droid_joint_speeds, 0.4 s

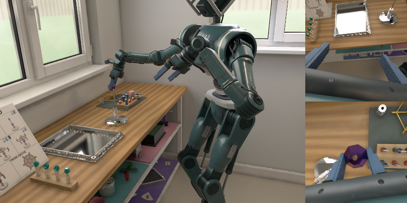R joints 36 55 -31 98 -135 90 53, 516 -408 172, 33 -19 -93, -51 -86 -1, 44. L joints 28 52 -3 144 -109 91 -1, 388 194 356, 59 -43 -68, -76 -60 -27, 110. Torso joints 434. Base. Camera 792 1293 660, -29 -90 -33, -95 31 -3

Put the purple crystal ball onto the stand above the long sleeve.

[0.18, -0.04, -0.07, 0.30, 0.22, 0.13, -0.39, 0.69, 0.00, 0.00, 0.00, 0.00, 0.00, 0.00, 0.00, 0.00, 0.000, 0.000, 0.000, 0.000]
